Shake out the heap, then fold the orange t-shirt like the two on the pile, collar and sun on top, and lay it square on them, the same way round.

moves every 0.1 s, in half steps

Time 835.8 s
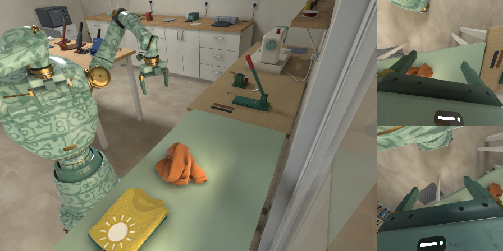C536 R370604430499600500581501559110e331561371 L458617483499600500580500560110e417546541

hold
B501501501
B503503503
L500500500 B506507507
B510511511
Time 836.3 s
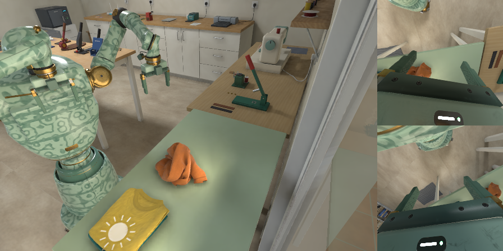C536 R373604430499600500580501560110e334561371 L460616485500600500579500561110e418546541

B513514514
B516517516
R498498501 B518520519
B521523522
B523525525
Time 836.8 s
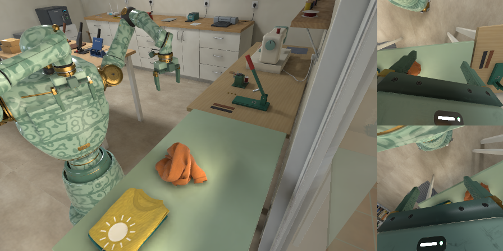C536 R391604433499600500575501566110e354561371 L474616493500600500574500567110e427546546

B524527527
B525529528
B527531529
B528531530
B528531530
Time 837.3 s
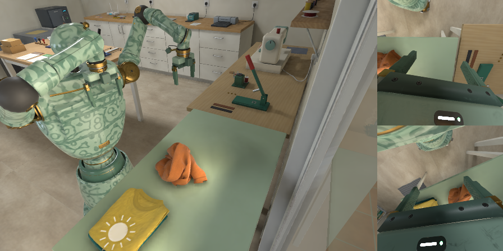C536 R415604439499600500568501573110e387561374 L492617507499600500567501574110e441546556

B528531530
B528531530
B527530529
B525529528
B524527526
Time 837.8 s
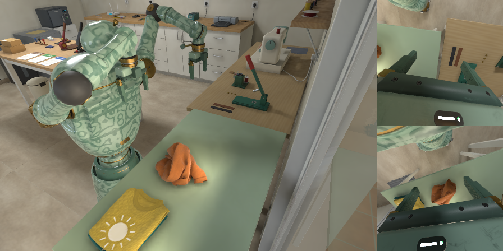C536 R444604449499600500559501581110e421561381 L512617526499600500558501581110e454546568

B523525524
B521523522
B518520519
B515517516
B512514514
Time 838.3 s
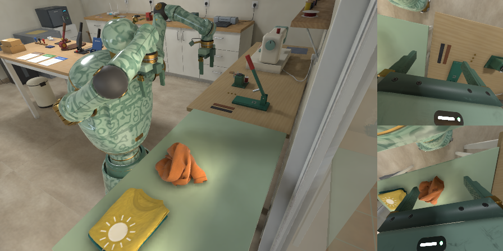C536 R461604457499600499553501585110e444561388 L523617539499600500552501586110e463546577

B509510511
B506507507
B503503503
hold
hold
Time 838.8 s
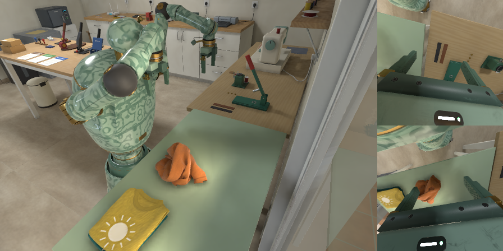C536 R465604459499600499551501586110e451561390 L525617542499600500550501586110e465546579

hold
hold
hold
hold
R511514468500500500495
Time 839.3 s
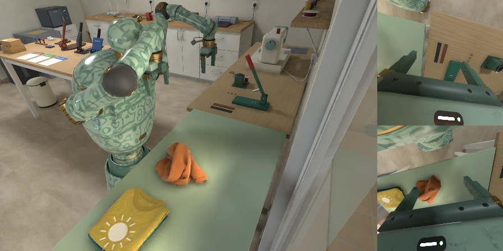C536 R465604458499600499551501586110e451561390 L525617542499600500550501586110e465546579

R526530436500500500490
R530536421
R529536421499500498485
R527536424
R529534423499500498485
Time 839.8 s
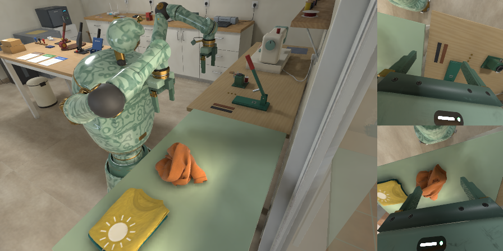C536 R473614438500600500551500586090e444568374 L525617542499600500550501586110e465546579

R529534423
R529536423500500500496
R529536423
R529534423497500499495
R529534423
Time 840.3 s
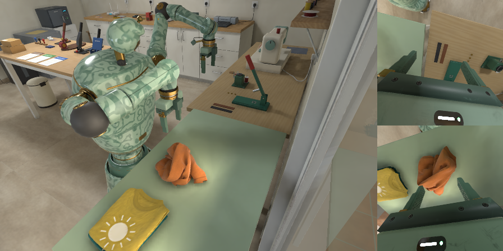C536 R480623418499600500551500586081e435575363 L525617542499600500550501586110e465546579

R530534425499500498495
R530534425
R529536423498500501495
R529536423
R529534423499500498495
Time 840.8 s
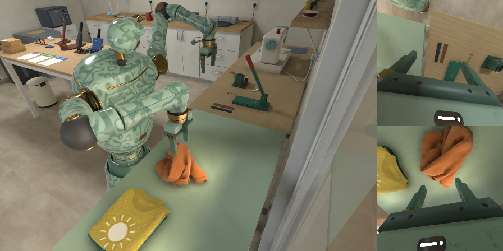C536 R488635396499600500551500586066e429581357 L525617542499600500550501586110e465546579

R529534423
R525532429
R515520457
hold
R500498500
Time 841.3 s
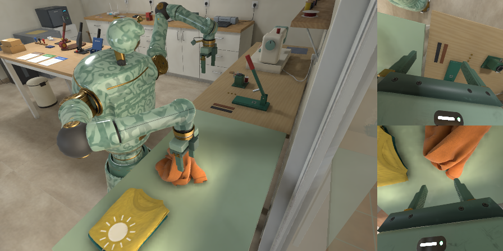C536 R493640384500600500551500586066e427584355 L525617542499600500550501586110e465546579

hold
hold
hold
hold
R499498503
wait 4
L500502500498498501500
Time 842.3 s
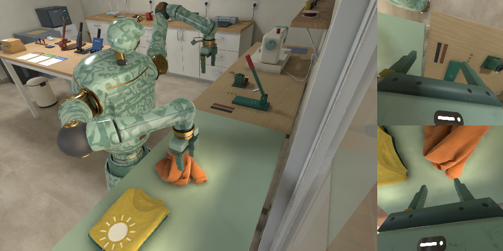C536 R493640384500600500551500586066e427584355 L525617542499600500550501587110e465546579

L500508500494496500500e503514514
L500512500490492502500e506526526
L499518498486490503500e508536531
L500524494484488504500e514544535
R500498500 L502530488481486508500e518556540
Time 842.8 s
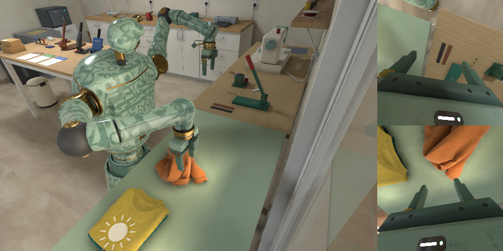C536 R493640384500600500551500586066e427584355 L525622541497599488542512590110e467553586

L503534481478484509500e525566541
L502540473477484512500e532576541
L502542462477486513500e539586538
L500544448476488516500e549594530
L501544433475490519500e558598520
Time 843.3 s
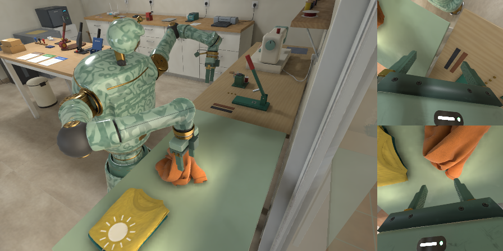C536 R493640384500600500551500586066e427584355 L526632532488594468528534590110e477575596

L498542421478494520500e568600507
L493536408482498518500e576600491
L488530397484502519500e584592472
L482522386489506520500
L473514381492508518500e594570438
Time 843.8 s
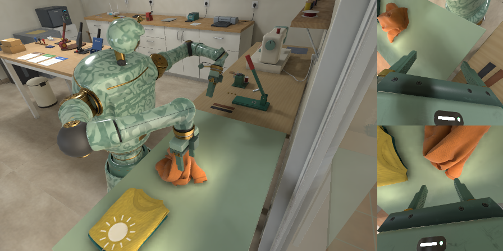C536 R493640384500600500551500586066e427584355 L522642502469583454519553583110e498600591

L466508378497512514500e593554421
L459498378504514509500e592536407
L451494384509516505500e585520396
L444492393511516500500e576502389
L440490401515516494500e566486387
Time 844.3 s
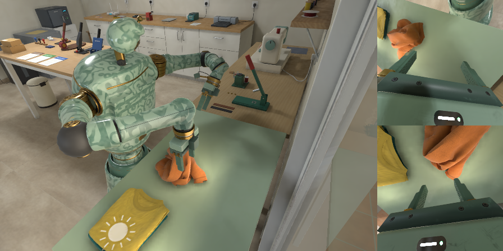C536 R493640384500600500551500586066e427584355 L511642474459584464526549583110e522609565

L439490413517516489500e555472381
L439492425517514484500e541460382
L443496439518512482500e527450390
L449498449517510478500e514446397
L455500458516508476500e504448399
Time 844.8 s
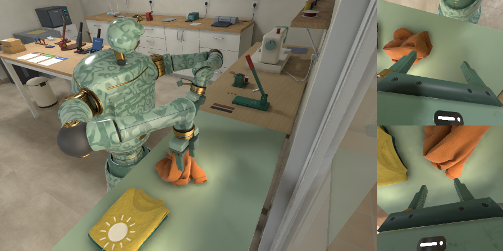C536 R493640384500600500551500586066e427584355 L495641454472595486544526586110e532597533

L460504466515506474500e497446413
L468504474514504475500
L475504480512502476500
L481504486509502479500
L487504488506502483500
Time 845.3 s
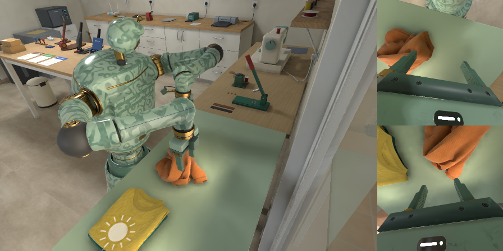C536 R493640384500600500551500586066e427584355 L488642448493600498550505586110e529585512

L491504493505502485500e487472468
L492502497504500490500e488476477
hold
hold
L500500500
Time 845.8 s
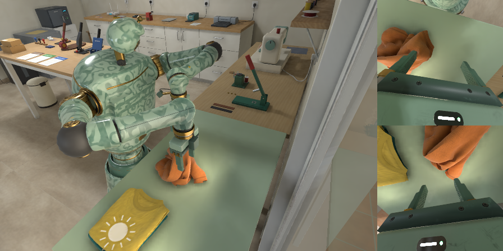C536 R493640384500600500551500586066e427584355 L487643447500600500551500586110e527580507

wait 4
L498498501
hold
hold
R501500502500502500497 L498500501499502498492
R504510505500514500500 L496508495499514498500
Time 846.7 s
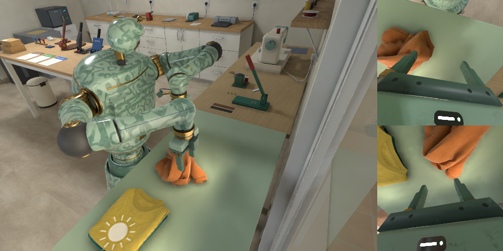C536 R493640384500600500552500586063e427584355 L487643447500600500551500586102e527581507

R507520508500526500500 L494516490500528500492
R511524511500532500500 L492520486500534500500
R512522513500534500496 L492520486500532500492
R511522511500534500500 L490520487500532500500
R511524511500534500497 L490520487498534501492
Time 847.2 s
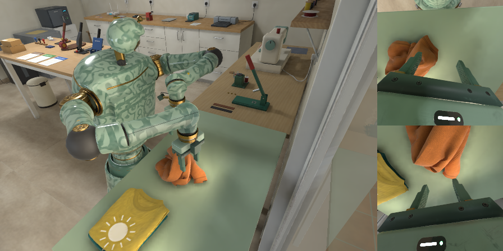C536 R496646386500600500574500567059e431588356 L485648443500600500574500568086e527587502

R511524511502532499500 L492520486497534499500
R513522510501532497500 L492520486499532498492
R513522510499534498500e515526505 L492520486500532500500
R511524511500534500495 L492520486500534500492
R511524511500532500500 L492522486500534500500
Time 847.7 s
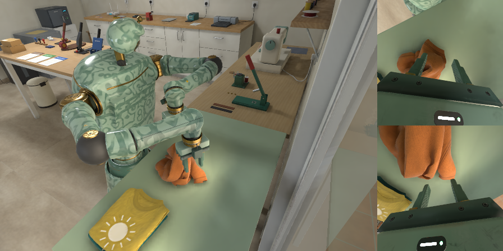C536 R499652389500600500590500544051e435595357 L483653440500600500590500544062e526595497

R511522511500532500500 L490520487497532499492e497536486
R511524511500532500500 L491520489497532499500e495538487
R511524511502532499495 L493520488500534500492
R510524509502534499500 L494520485500534500500
R510522509500532500500 L492520486500530500500
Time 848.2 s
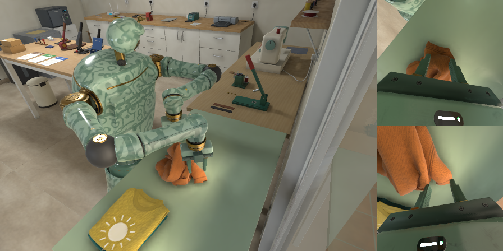C536 R502660391500600500599500511046e439600359 L481660435500600500599500510046e525604493

R507512508500518500500 L494512491499518498500
R502502504499506498500
hold
hold
R500518500 L498518501
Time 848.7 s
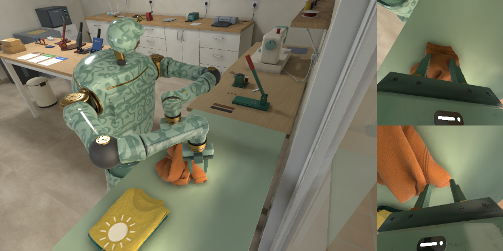C536 R503661392500600500600500502046e440601360 L480661434500600500600500502046e524606492

R499538498 L496538502
R497544499 L496546500
R497540499 L497540499
R497524499 L496524502
R498508501 L498508501
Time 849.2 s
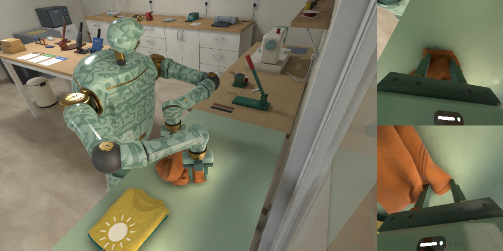C536 R503671392500600500600500502046e440607360 L479671434500600500600500502046e524613492

hold
hold
hold
R500502500 L498500501
L498502501
R498504501 L498504501
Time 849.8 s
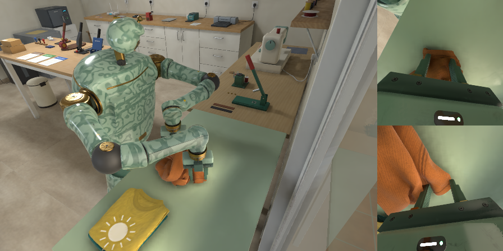C536 R503671392500600500600500502046e440607360 L479671434500600499600500502046e523613492

L500504500
R498502501
R500502500 L501502502
R500504500
L498504501
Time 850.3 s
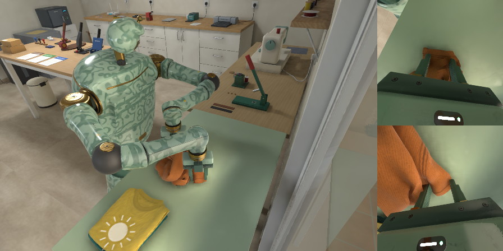C536 R503672392500600500600500502046e440607360 L479672434500600499600500502046e523614492

R498502501
R498504501
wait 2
R500504500500500500492 L500502500501500502492
hold
L500504500
hold
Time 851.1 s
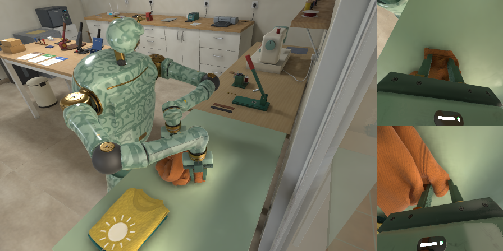C536 R503672392500600500600500502038e440607360 L479672434500600499600500502038e523614492

R498504501500500500493 L499504503500500500493
hold
R500504500500500500494 L500504500500500500493
hold
R500506500500500500492 L500504500500500500493
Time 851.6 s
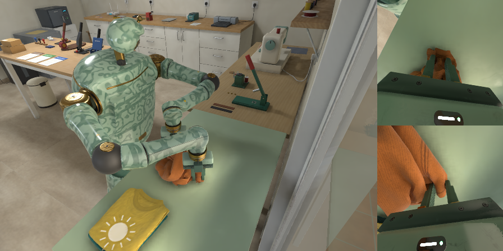C536 R503672392500600500600500502026e440607360 L479672434500600499600500502025e524614492

hold
R498504501500500500493 L498504501502500499493
hold
R500506500500500500496 L500504500500500500496
hold
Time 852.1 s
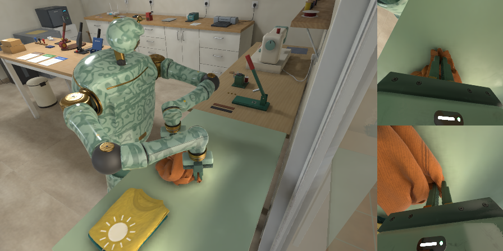C536 R503672392500600500600500502009e440607360 L479672434500600499600500502006e523614492

R500504500 L501506502501500502495
hold
L500504500
hold
R498506501
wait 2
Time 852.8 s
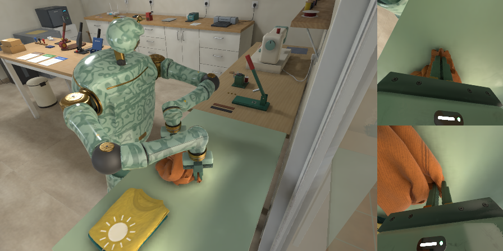C536 R503672392500600500600500502009e440607360 L479672434500600499600501502003e523614492

hold
R500504500
hold
R500506500
hold
L501506502
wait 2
L500504500
hold
R498504501
hold
L501506502
R500506500
L500504500
hold
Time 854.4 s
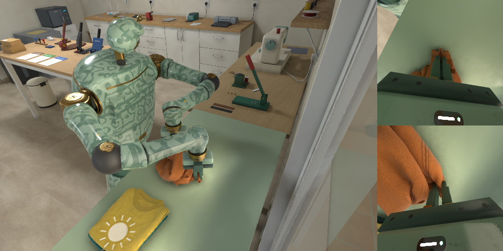C536 R503672392500600500600500502009e440607360 L479672434500600499600501502003e524614492

hold
hold
R500504500 L501506502
hold
hold
R500506500 L500504500
hold
hold
L500506500
hold
R500504500
L501504502
R500506500
L500506500
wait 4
L500504500
hold
R500504500
hold
hold
R500506500
L501506502
hold
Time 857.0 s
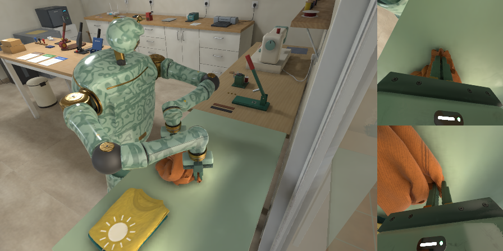C536 R503672392500600500600500502009e440607360 L479672434500600499600500502003e524614492

L500504500
hold
L500506500
R500504500
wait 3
R498488501 L501488502499502498500
R497472499500502500500 L502472504
R497460499499506498500 L502462506499504498500
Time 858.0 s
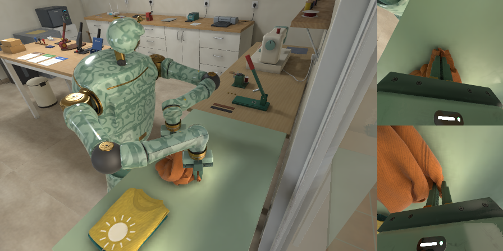C536 R503670392500600500600500502008e439606360 L480669435500600499600500501003e524612492

R497458499498508496500 L503460507501506497500
R495460498498508496500 L506460509500508496500
R492460497499506498500 L507460508498508496500
R490460497499506498500 L510462509499508498500
R490462496499508498500 L511462511499508498500
